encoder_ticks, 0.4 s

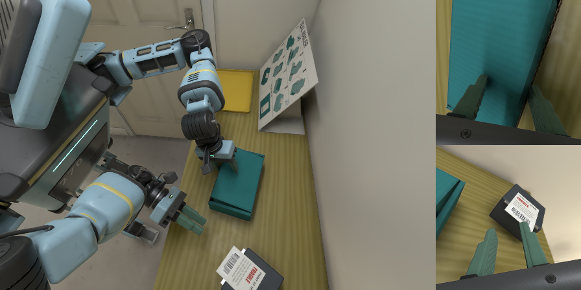R joints 147 5 -129 124 40 -95 92, 533 -72 119, 92 -18 -35, 13 -70 70, 30. L joints 129 33 -96 108 77 -81 -14, 549 124 95, 33 0 -95, -95 0 -33, 54. Torso joints 344. Base. Camera 641 -152 668, -21 51 -83, 95 31 -5
3720,2103,581,3456,2500,965,3095,30,3513,2429,952,3274,2922,1128,1890,54,344,0,0,2048

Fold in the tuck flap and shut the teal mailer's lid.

3718,2083,541,3407,2531,993,2923,30,3493,2385,973,3126,3103,1062,1764,74,345,0,0,2048
